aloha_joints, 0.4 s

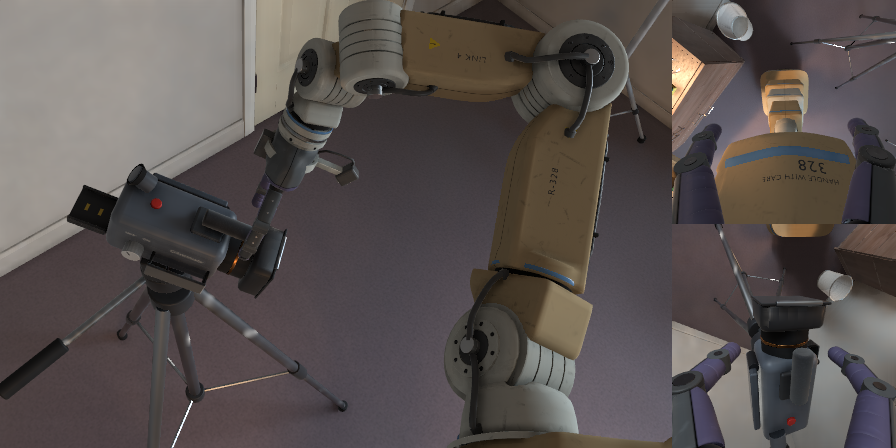R joints 34 117 -31 112 -60 36 26, 287 -503 1228, 32 30 -90, 4 94 33, 91, tips 0 -53 146, 0 54 147. L joints 150 -13 -134 57 76 103 32, 284 -4 1436, 0 0 -100, 0 -100 0, 126, tips 0 75 146, 0 -74 147. Torso joints 672. Camera 241 -74 1924, -8 -53 -84, -99 -5 12
[2.620, -0.231, -2.331, 0.988, 1.323, 1.805, 0.557, 1.00, 0.000, 0.075, 0.146, 0.000, -0.074, 0.147, 0.589, 2.047, -0.540, 1.951, -1.052, 0.621, 0.455, 0.72, 0.000, -0.053, 0.146, 0.000, 0.054, 0.147, 0.672]

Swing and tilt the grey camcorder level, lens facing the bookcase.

[2.622, -0.230, -2.332, 0.991, 1.326, 1.803, 0.560, 1.00, 0.000, 0.075, 0.146, 0.000, -0.074, 0.147, 0.568, 1.955, -0.586, 1.996, -1.005, 0.483, 0.496, 0.64, 0.000, -0.050, 0.146, 0.000, 0.047, 0.147, 0.672]
